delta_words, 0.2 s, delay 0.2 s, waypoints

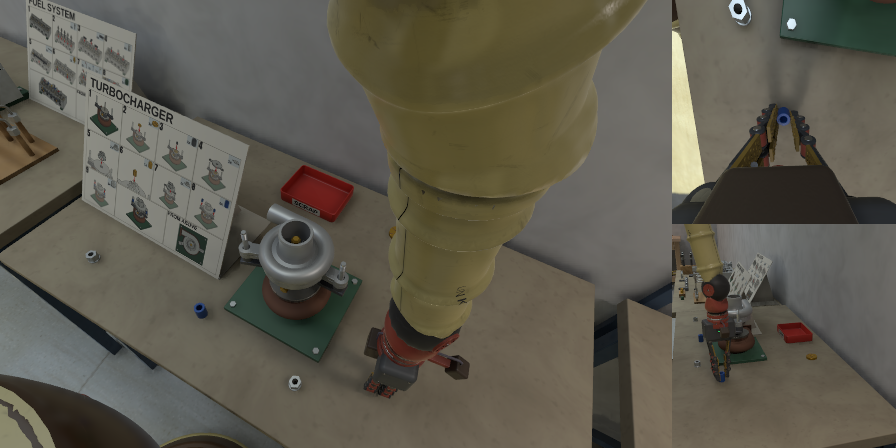R 135 638 168, 0 100 0, 30 0 96, 19. Base. Camera 672, 7 78 63, 100 -9 0

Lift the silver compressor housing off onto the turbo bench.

R right 0 tipaway 0 open 17 B501499500
